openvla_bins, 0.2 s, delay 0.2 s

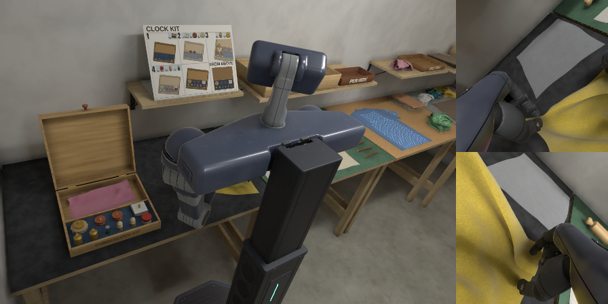R 83 113 1534, -18 78 60, -56 -58 59, 28, tips 15 17 124, 15 76 125, 6 43 75, -10 40 66, -22 39 60. L -45 51 1395, -16 78 60, 41 61 -68, 0, tips 14 -32 124, 18 -46 124, 6 -45 63, -10 -43 56, -22 -42 51. Base. Camera 996, 15 -79 -59

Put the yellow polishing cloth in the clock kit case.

128 128 128 128 128 128 83 128 131 129 128 128 128 128 128 128 128 128 128 128 128 128 128 128 128 128 128 128 0 128 128 128 128 128 128 128 128 128 128 128 128 128 128 128 128 128 128
